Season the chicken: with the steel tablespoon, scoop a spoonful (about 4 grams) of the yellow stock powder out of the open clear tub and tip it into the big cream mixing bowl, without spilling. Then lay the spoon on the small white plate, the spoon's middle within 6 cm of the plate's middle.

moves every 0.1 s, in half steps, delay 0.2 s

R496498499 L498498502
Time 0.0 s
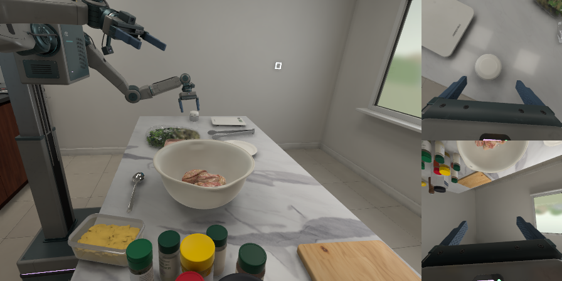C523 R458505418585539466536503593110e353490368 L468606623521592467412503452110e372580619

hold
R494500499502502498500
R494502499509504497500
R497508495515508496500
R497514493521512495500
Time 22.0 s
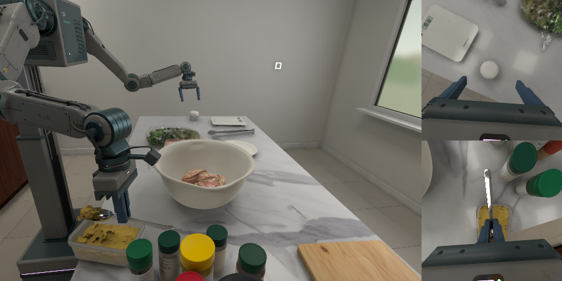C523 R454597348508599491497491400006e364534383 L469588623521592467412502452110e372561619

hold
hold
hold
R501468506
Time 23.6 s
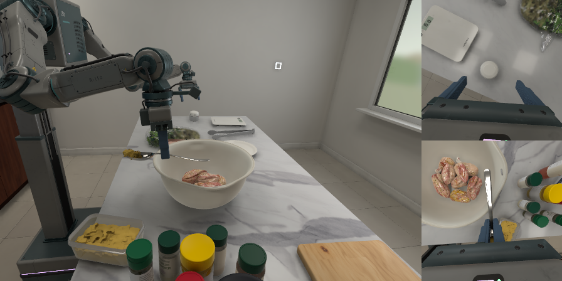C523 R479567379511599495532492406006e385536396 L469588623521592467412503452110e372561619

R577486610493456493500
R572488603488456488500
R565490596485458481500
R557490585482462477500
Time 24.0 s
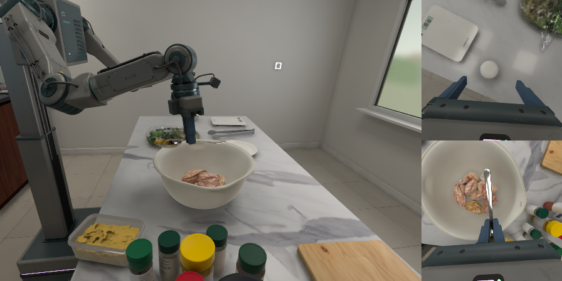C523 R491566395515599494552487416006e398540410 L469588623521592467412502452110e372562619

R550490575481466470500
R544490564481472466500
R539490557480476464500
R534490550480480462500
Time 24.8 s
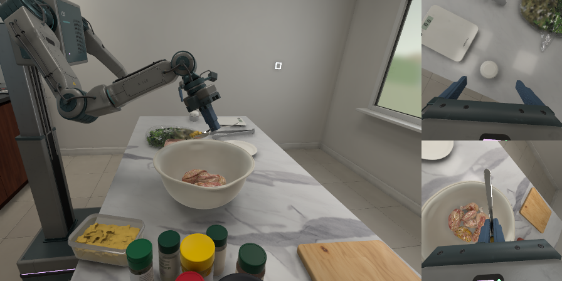C523 R507563415554582482562447442006e394553422 L469588623521592467412502452110e372562619

R506488511481500454500
R503488507481504454500
R500488502481506454500
R498488502481508454500
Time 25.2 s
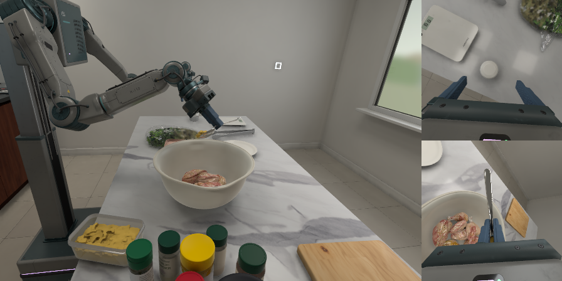C523 R510562418573563474546427450006e386561422 L469588623521592467412502452110e372562619

R496488499483508455500
R496488499483510455500
R496486499483510457500
R496486499483510459500
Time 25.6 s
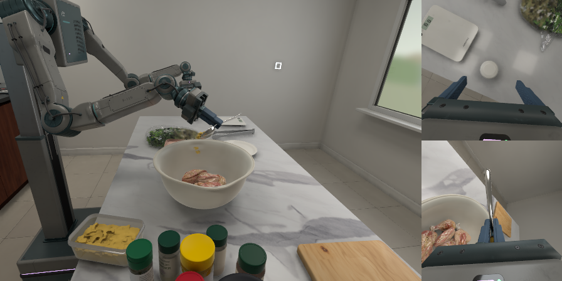C523 R510561418585540465523413457006e377567424 L469588623521592467412502452110e372561619

R496490499484510461500
R496490499486510463500
R496492501488510465500
R496490501487510467500
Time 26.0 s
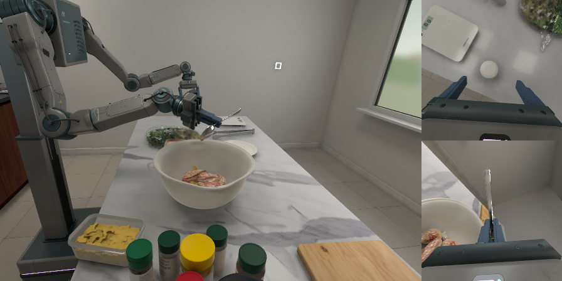C523 R510559417589516457499407464006e373571429 L469588623521592467412502452110e372561619

R496490501489510470500
R496490499489510472500
R496490499488510474500
R496490499488510474500
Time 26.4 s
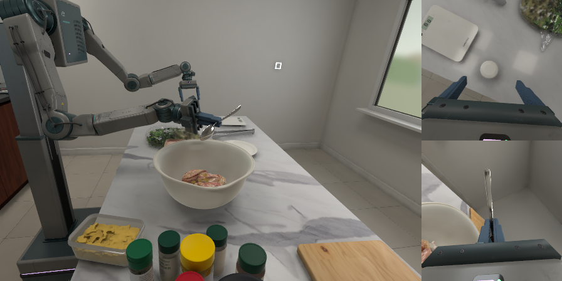C523 R509558417588497452481406471006e372574434 L469588623521592467412502452110e372561619

R496492499488512474500
R496492499490512472500
R496490499490512472500
R496492501
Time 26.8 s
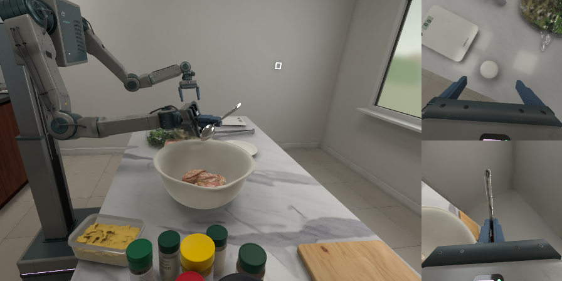C523 R509558417582480447465409479006e373575439 L469588623521592467412502452110e372562619

R496494501496504489500
hold
hold
hold
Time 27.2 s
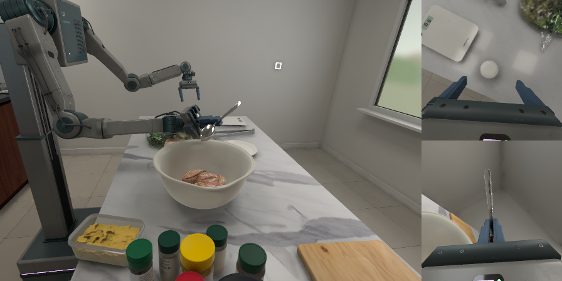C523 R509557417579472445457411483006e375575441 L469588623521592467412502452110e372562619

hold
R505496517505498509500
R510496534509494520500
R516496549512492526500
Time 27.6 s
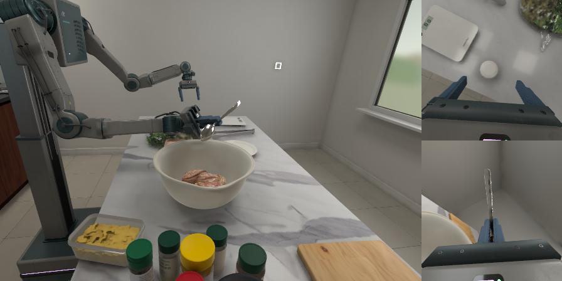C523 R509557417579473445457411483006e375575441 L469588623521592467412502452110e372562619

R517496556513492529500
R517500558513492529500
R517502558515492531500
R518504560515490533500
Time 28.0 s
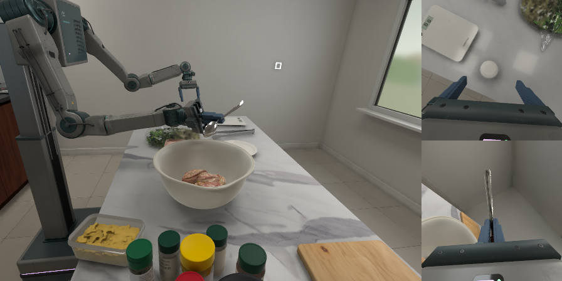C523 R512557426584490447473407474006e377575446 L469588623521592467412502452110e372562619

R522506564516488535500
R523510571518488539500
R522512577519488542500
R521514581519488544500
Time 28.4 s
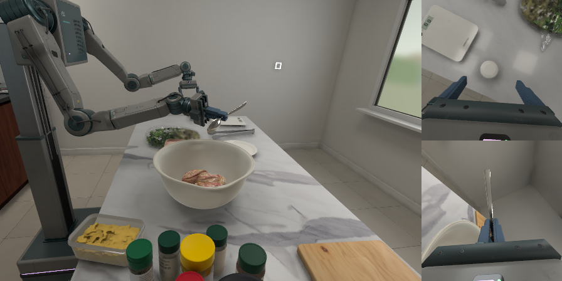C523 R516559436587512452493407464006e381574451 L469588623521592467412502452110e372562619

R521518581519488544500
R521520583521486544500
R521522583521486544500
R519524582521486544500
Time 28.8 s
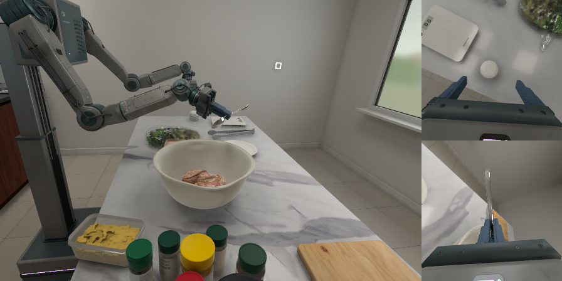C523 R520562449583539460519413454006e389570460 L469588623521592467412502452110e372562619

R519528582521488544500
R517530582521488544500
R517530582521488544500
R515532582521488544500
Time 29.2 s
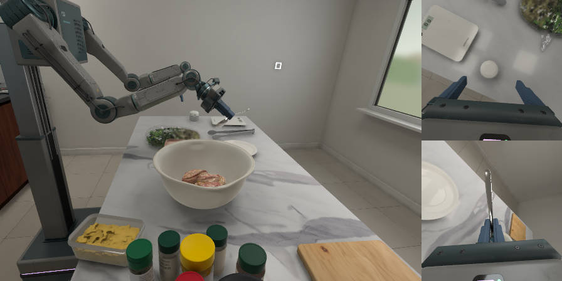C523 R525568465571566474546430446006e399563467 L469588623521592467412502452110e372562619

R515534582519488544500
R513538581519488544500
R513538579519488542500
R512538575520488540500
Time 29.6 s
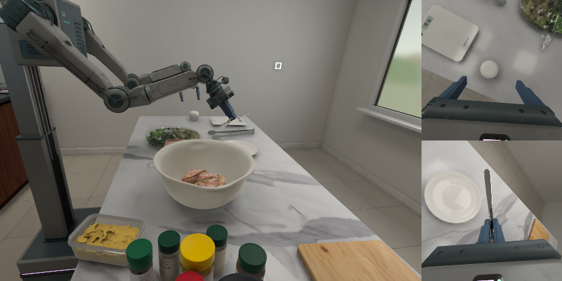C523 R528574477555582486563448443006e410553474 L469588623521592467412502452110e372562619

R510536571518490537500
R508532562517490533500
R505526554513492529500
R500514535509494518500
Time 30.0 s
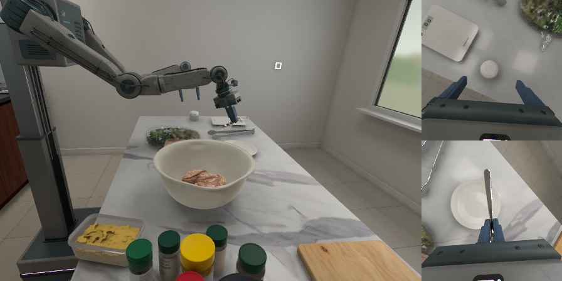C523 R530581489536593498576470443006e421538478 L469588623521592467412502452110e372562619

R497504518505498509500
hold
hold
hold
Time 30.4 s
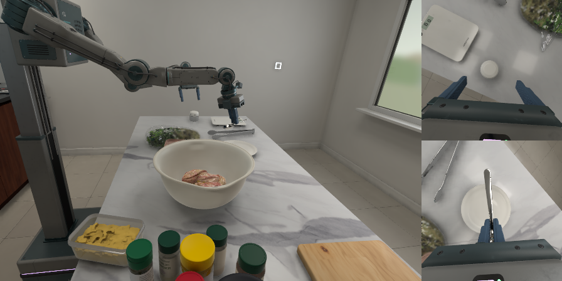C523 R531584494528596503580478443006e425529480 L469588623521592467412502452110e372562619

hold
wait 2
R494496497
hold
hold
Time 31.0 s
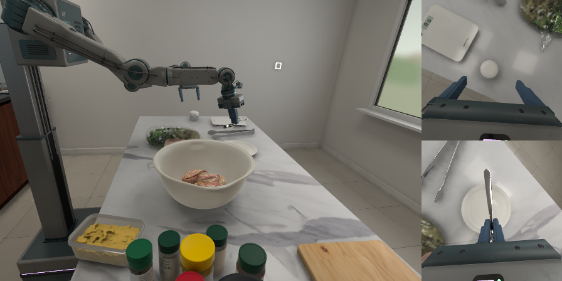C523 R531584494528596503579478443006e425529480 L469588623521592467412502452110e372562619

hold
hold
R496504497e506494501 L498506500e504506499
R496518497e506508501 L498520500e504520499
R496538497e506526501 L496538497e504536499
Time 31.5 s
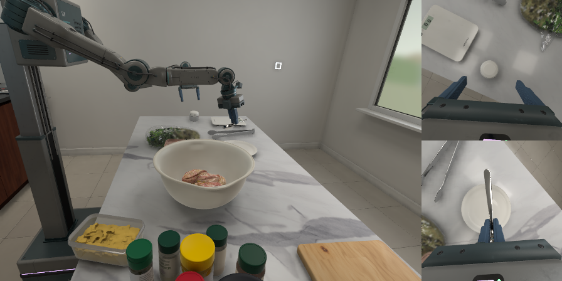C523 R531584494528596503579478443006e425529480 L469588623521592467412503452110e372562619

R496554499e506536501 L498554498e502548498
R496562499e506540501 L498562498e503552496
R496556499e506540501 L498558500e504552499
R494552499e506540501 L496554499e504550499
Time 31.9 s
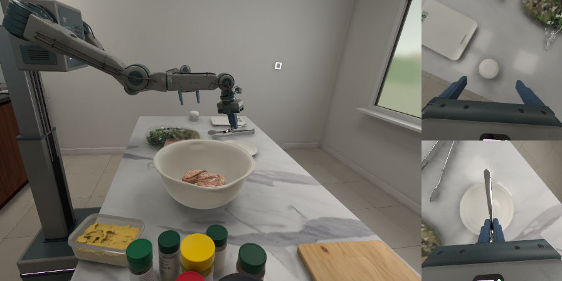C523 R531592494528596503579478443006e425536480 L469596623521592467412503452110e372569619

R494546499e506540501 L496548499e504548499
R494544499e506538501 L496546499e504548499
R494546499e506538501 L498546500e506548499
R496544499e506538501 L498546500e506548499
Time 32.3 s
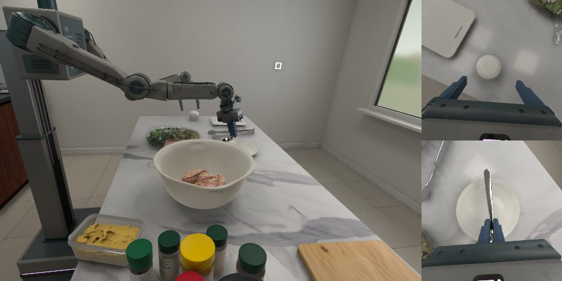C523 R531602494528596503579478443006e425545480 L468606623521592467412502452110e372578619

R496536499e506542501 L498536500e508546501
Re506526501 L498520500e508532501
hold
R494496497
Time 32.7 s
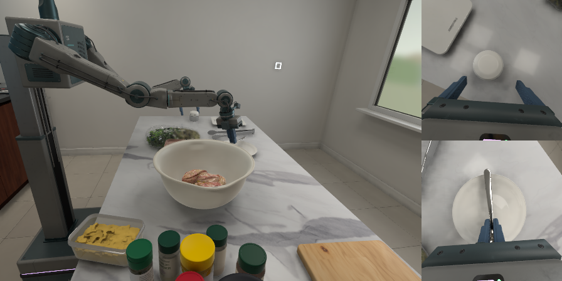C523 R531609494528596503580478443006e425553480 L469613623521592467412502452110e372586619

hold
hold
hold
hold
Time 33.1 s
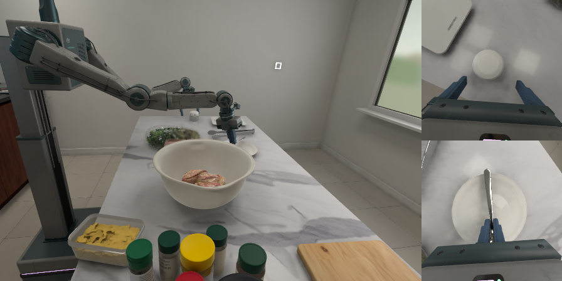C523 R531608494528596503579478443006e425554480 L468613623521592467412502452110e372587620

R496500499
R496504499
R496508499
R496510499
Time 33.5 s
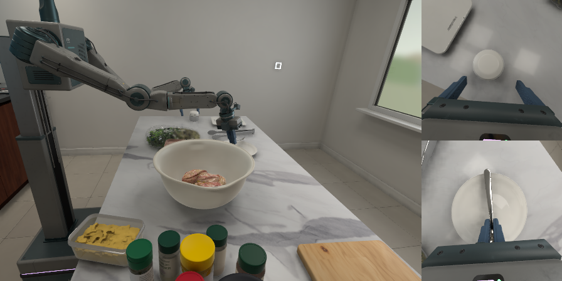C523 R531609494528596503579478443006e425554480 L469613623521592467412502452110e372587619

R496510499
R494510499
R496510499
R496510499
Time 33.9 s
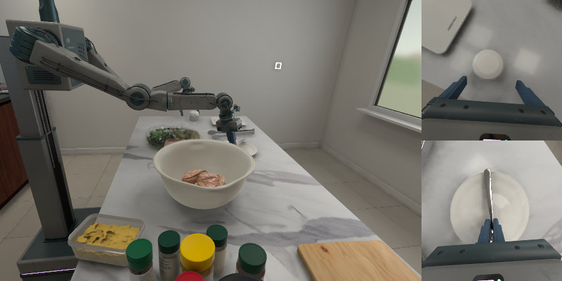C523 R531611494528596503579478443006e425554480 L469613623521592467412502452110e372587619

R496510499
R494510499
R494496499
hold
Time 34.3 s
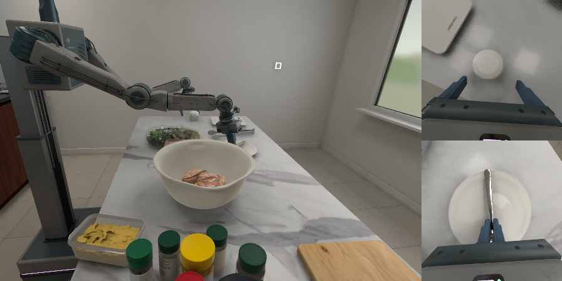C523 R531613494528596502579478443006e426553480 L468613623521592467412503452110e372587619

hold
hold
hold
hold
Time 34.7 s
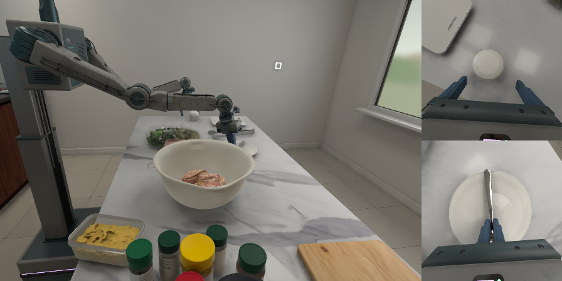C523 R531613494528596503579478443006e425554480 L469613623521592467412502452110e372587619

R494496497500500500518
hold
hold
hold
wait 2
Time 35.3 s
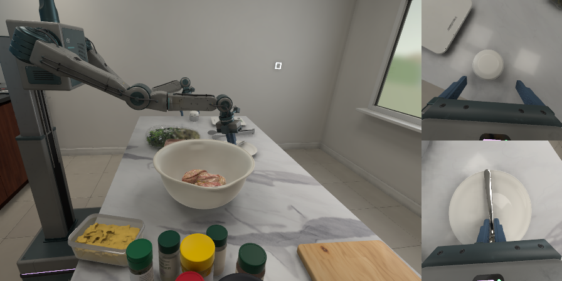C523 R531613494528596503579478443024e425554480 L469613623521592467412502452110e372587619

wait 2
R496494499
R492476499
R488450498
R478424496
R470406495
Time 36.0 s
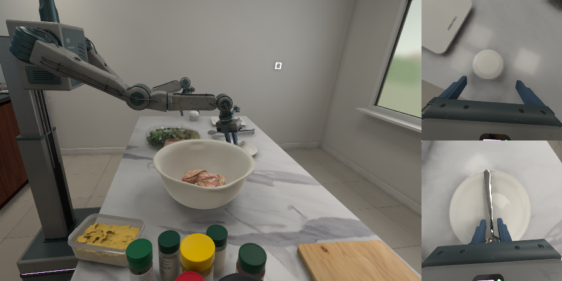C523 R531610494528596503580478443024e425555480 L469613623521592467412502452110e372587619

R463392494
R459388493
R468414495
R480452497
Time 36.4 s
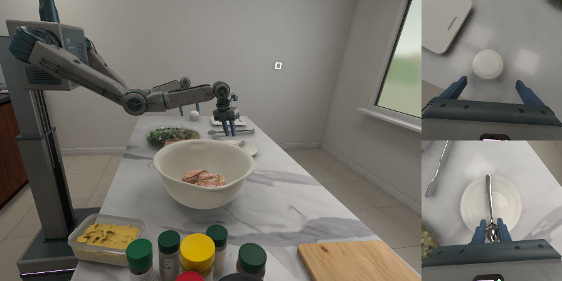C523 R525593493529596503579478443024e422561479 L468613623521592467412502452110e372587619

hold
hold
hold
hold
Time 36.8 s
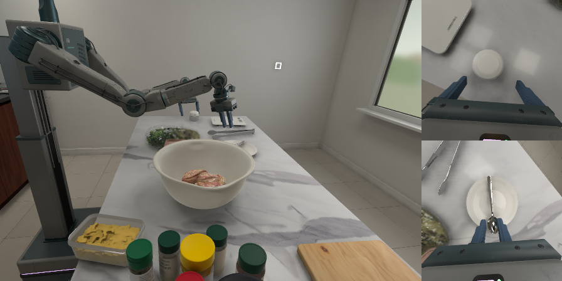C523 R523588493528596503580478443024e422561479 L468613623521592467412502452110e372587619

hold
hold
hold
hold
hold
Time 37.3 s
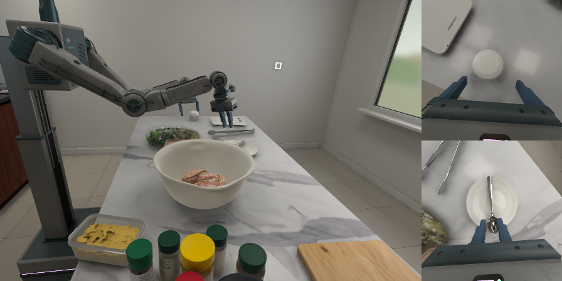C523 R523588493528596503580478443024e422561479 L468613623521592467412502452110e372587619

hold
hold
hold
hold
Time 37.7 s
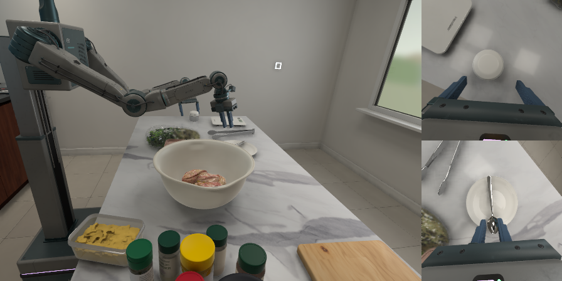C523 R523588493528596503580478443024e422561479 L469613623521592467412502452110e372587619

hold
hold
hold
hold
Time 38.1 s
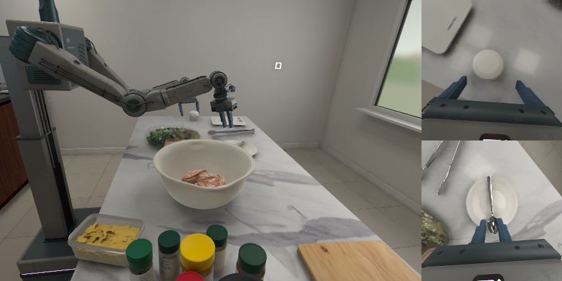C523 R523588493528596503580478443024e422561479 L468613623521592467412502452110e372587619

done
